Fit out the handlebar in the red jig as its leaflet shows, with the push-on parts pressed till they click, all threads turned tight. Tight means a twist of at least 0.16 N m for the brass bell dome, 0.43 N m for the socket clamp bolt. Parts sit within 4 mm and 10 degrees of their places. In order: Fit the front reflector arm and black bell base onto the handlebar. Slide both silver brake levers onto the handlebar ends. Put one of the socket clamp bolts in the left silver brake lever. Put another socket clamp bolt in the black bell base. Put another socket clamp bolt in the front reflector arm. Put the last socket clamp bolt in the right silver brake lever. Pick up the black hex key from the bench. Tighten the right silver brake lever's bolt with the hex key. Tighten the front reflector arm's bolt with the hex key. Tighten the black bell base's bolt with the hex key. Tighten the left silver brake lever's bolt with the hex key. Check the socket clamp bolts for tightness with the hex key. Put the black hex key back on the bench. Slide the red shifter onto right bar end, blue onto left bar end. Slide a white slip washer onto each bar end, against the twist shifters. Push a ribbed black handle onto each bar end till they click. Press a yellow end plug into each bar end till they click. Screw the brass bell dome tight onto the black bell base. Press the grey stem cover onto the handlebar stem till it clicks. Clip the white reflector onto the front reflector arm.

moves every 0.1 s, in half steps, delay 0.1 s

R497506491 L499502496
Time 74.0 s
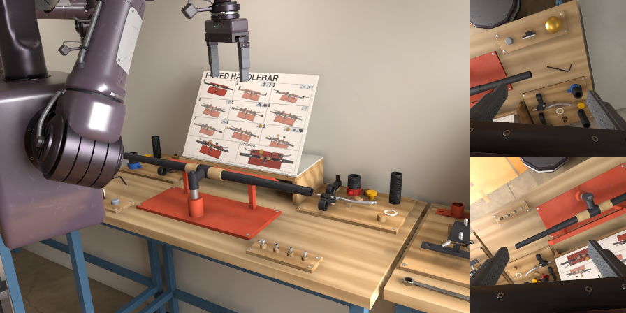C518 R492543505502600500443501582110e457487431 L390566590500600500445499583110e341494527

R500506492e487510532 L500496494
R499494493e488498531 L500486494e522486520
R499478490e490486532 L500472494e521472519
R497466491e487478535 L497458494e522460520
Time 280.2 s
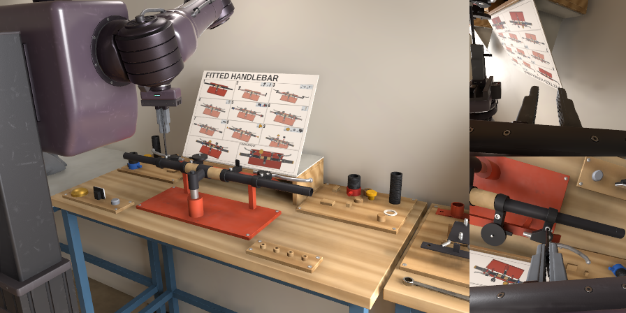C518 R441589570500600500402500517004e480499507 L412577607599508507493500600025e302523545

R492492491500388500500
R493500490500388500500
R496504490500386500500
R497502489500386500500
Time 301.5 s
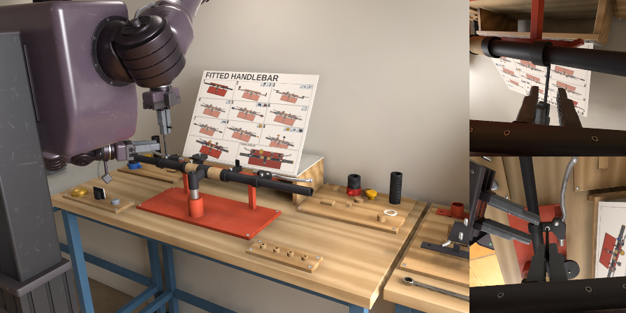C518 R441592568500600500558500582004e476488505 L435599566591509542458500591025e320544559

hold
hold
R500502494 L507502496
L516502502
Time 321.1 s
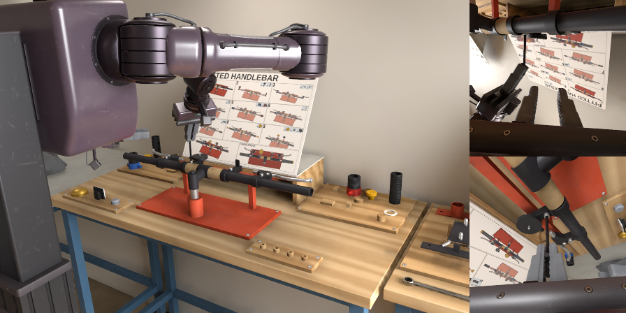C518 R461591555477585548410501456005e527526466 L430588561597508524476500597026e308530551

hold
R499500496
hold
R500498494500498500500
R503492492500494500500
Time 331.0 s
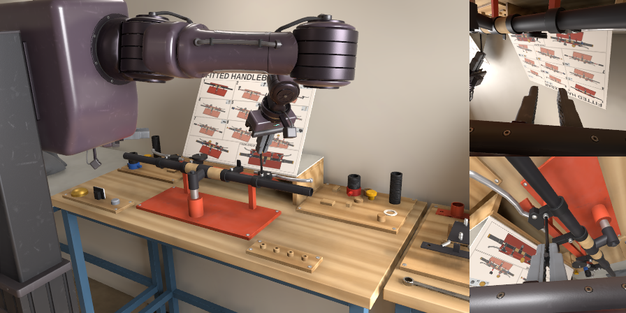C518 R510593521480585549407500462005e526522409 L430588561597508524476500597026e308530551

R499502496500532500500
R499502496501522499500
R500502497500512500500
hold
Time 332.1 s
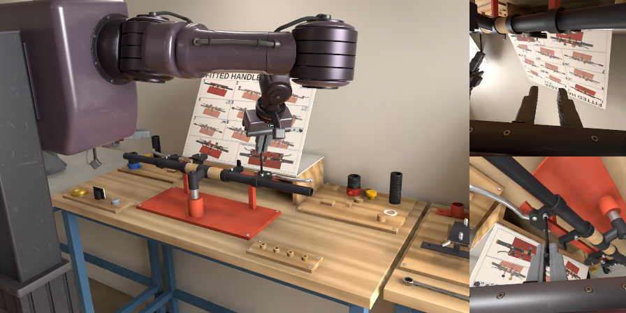C518 R510593521485585551404500473005e525522408 L431588561597508524476500597026e308530552

R501502499500480500500
R501502499501478499500
R499502499501480499500
R499498499501488499500
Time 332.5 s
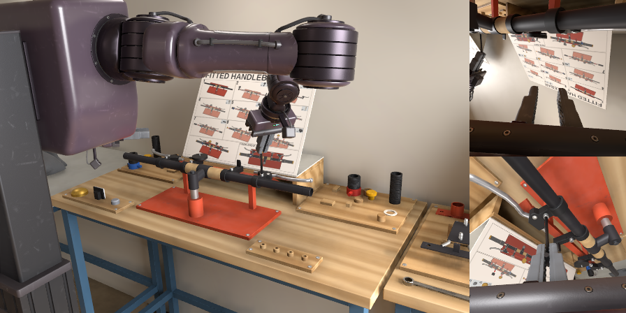C518 R510593521476584548410499457005e526522410 L430588561597508524476500597026e308530552

R499494499
R499488499
R499484499
R499490496
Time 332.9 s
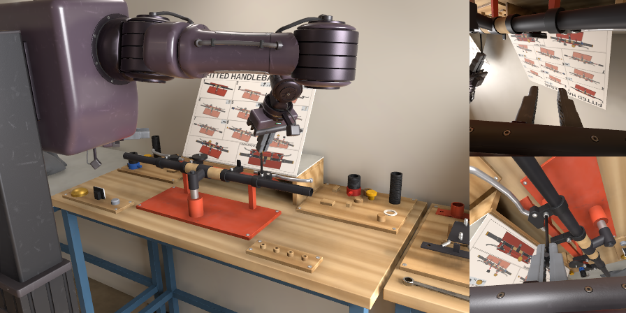C518 R510591521475584547411500454005e526522410 L431588561597509524476500597026e308530551

hold
hold
hold
R499496499500490500500
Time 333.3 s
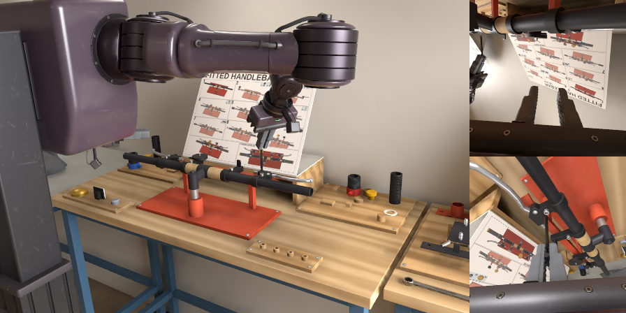C518 R510590521475584547411500454005e526522410 L431588561597509524476500597026e308530551

R496488499500478500500e521500550
R494480500500460500500
R496470501500442500500
R493464501500426500500
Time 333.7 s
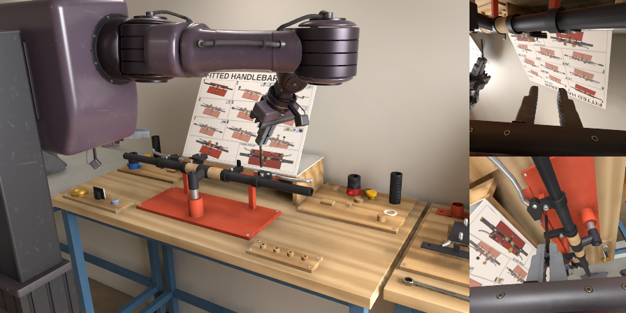C518 R510586521462584538429500430005e529521416 L431588561597508524476500597026e308530552

R490464501500416500500e528478632 L499502496
R476476507500414500500e517454649 L504502490
R463486511500412500500e501428661 L512500483500504500500
R455496514500410497500e475408678 L524496471500508500500
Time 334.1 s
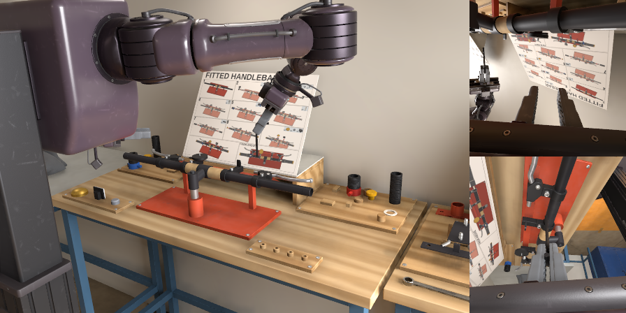C518 R507581523447584512478500403005e532516433 L432588560597509524476500597026e308530552

R453498515500406497500e445398687 L539492459500512500500
R452500511500404500500e417412690 L556490446500516503500
R449500508500402500500e393436685 L570488434500520503500
R448502509500404500500e364440672 L576486429500520503500
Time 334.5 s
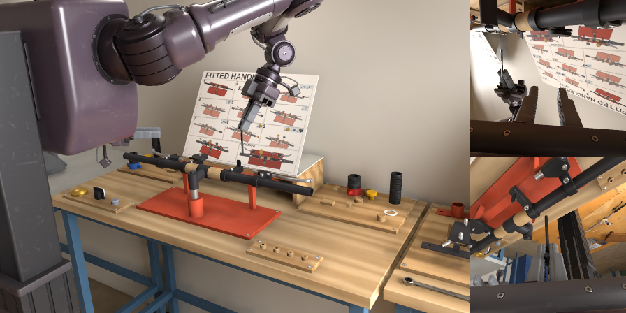C518 R496580527456584470556500417005e519492472 L445585550599510512488500599026e316535558

R452504508500408500500e343444651 L576486429500520503500
R460502508500416500500e346466620 L576490434500518503500
R465502507500426500500 L578496446500516500500
R472506502500440500500 L577502461500510500500
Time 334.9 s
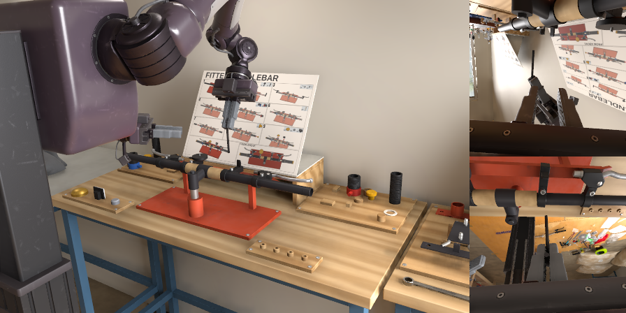C518 R488580531480585451592500462005e498482490 L460583538599511500500500600026e326540564

R480506500500454500500e414522558 L570508477
R486506497499468501500e436528546 L557510487501502501500
R489506494499480501500e450528538 L545510492
L528508495
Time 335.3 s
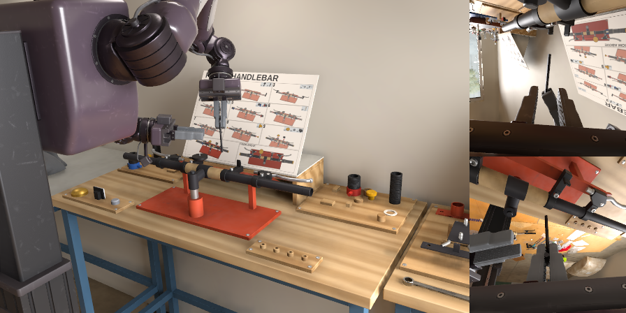C518 R484580534497585447600500495005e483480498 L475584534599511496504500600026e344548569

L517508495
hold
R499506487499500501500
hold
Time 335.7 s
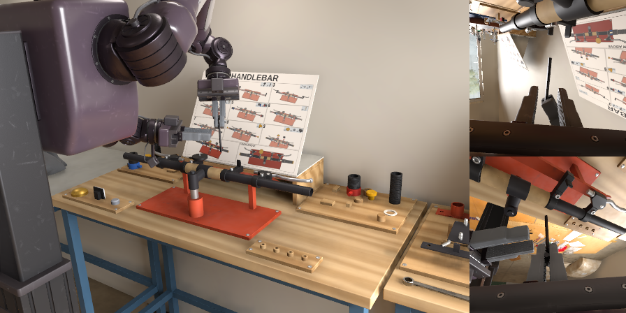C518 R483580534498585447600500497005e482480498 L478584534599511496504500600026e346549569

L500502494
hold
L506502494
L514504495
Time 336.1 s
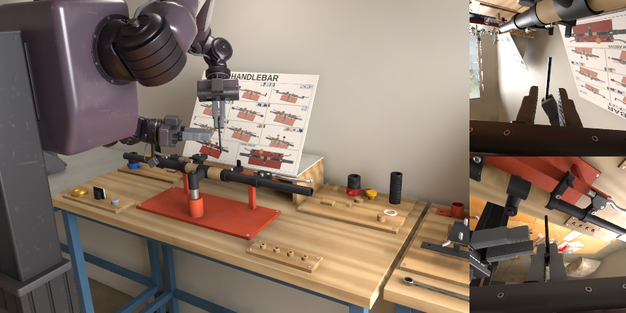C518 R483580534498585447600500497005e482480498 L478584534599511496504500600026e347549570

L524504493
L531504492e542500509
L526504492
L517504495500500500500
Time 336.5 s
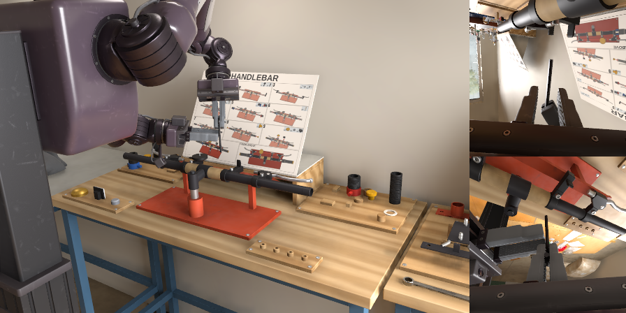C518 R483580534498585447600500497005e482480498 L484585534599511496504500600026e353550570

hold
L500502494
L499502493500502500474
L500502494
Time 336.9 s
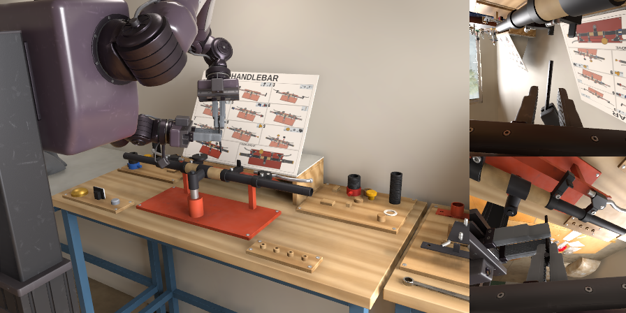C518 R483580534498585447600500497005e482480498 L485585533599511496504500600026e354550570

hold
hold
hold
hold
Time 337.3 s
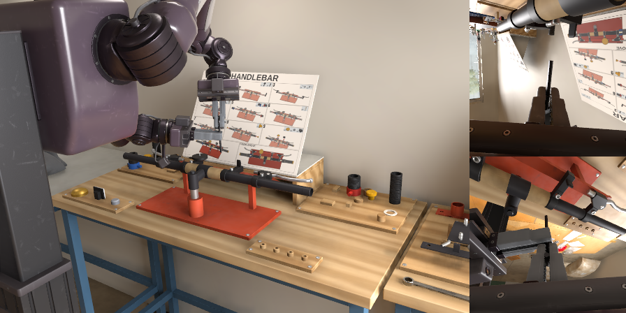C518 R483580534498585447600500497005e482480498 L485585534599511496504500600005e354550570

hold
hold
R500504489500502500518
hold
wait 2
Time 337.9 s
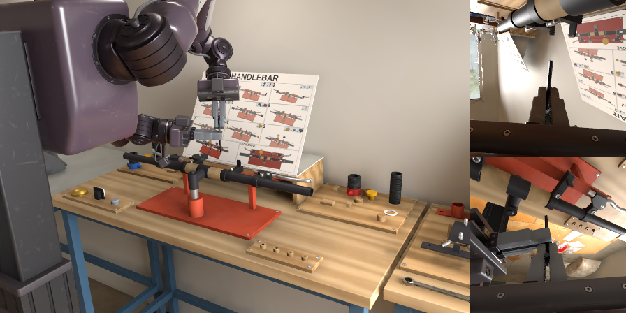C518 R483580534498585447600500496006e483480498 L485585534599511496504500600005e354550570

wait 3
R497506489
hold
hold
R500494492504502499500
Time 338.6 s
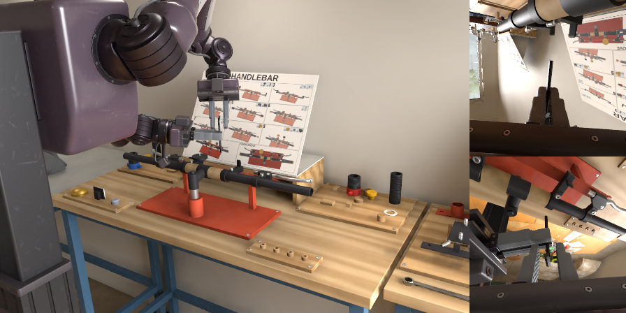C518 R483580534498585447600500496023e483480498 L485585534599511496504500600005e354550570

R501480496511504500500
R503464500523504500500
R508454503531506498531
R523462495531510498500
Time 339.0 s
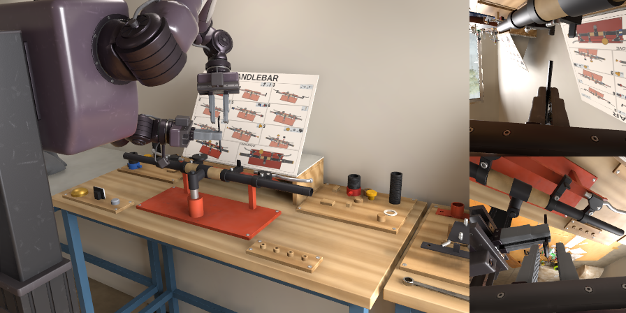C518 R484575535498590456600500495023e488475491 L485585534599511496504500600005e354550570

R538480485527514496500 L497502494
R560500472523520495500 L489502497
R580514461521524493500 L476500498
R592520454523528492500e571534441 L452496505500498500500
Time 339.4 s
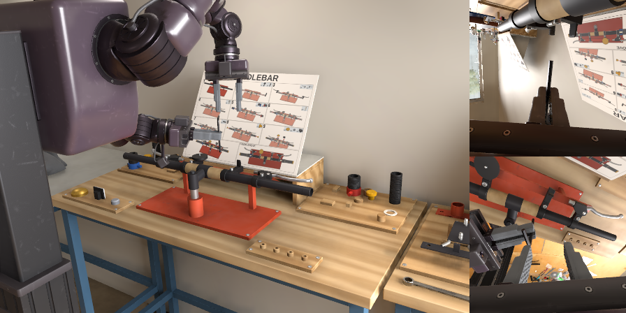C518 R495570532498598478598498482054e506472470 L483585534599512496504500600005e351549570

R600520450524530493500e572544433 L433492515
R601520449526530492500e566554427 L427490540501496499500
R602520450524530490500e555556427 L427488566500494497500
R605522456524530490500e548566431 L425486584500492497500
